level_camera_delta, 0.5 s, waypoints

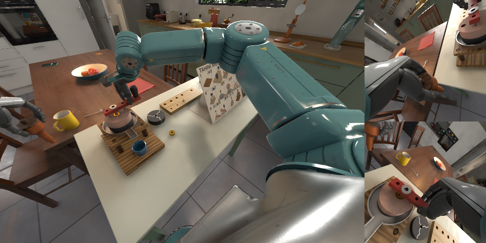R -222 292 408, -1 100 0, -72 -1 70, 18, tips 15 30 124, 20 63 125, 3 64 125. L -502 300 277, 0 100 0, 2 0 -100, 46, tips 15 -14 125, 21 -74 125, 4 -75 125. Base. Camera 493, 0 71 70, 100 0 0

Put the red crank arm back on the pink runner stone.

R500506500500501499485t501523492i499484494m501491496 L500499500500499500485t502473494i499517496m500509498 B500500500
